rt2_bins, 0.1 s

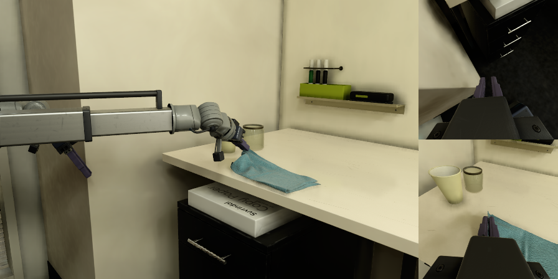R 934 -383 801, 82 26 -52, 30 -95 0, 2. L 551 -69 722, 47 -23 -85, -43 -90 0, 13. Camera 149 -1140 1068, 63 74 -22, 76 -65 0

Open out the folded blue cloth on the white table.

0 125 127 134 131 122 123 243 134 124 135 122 116 128 213
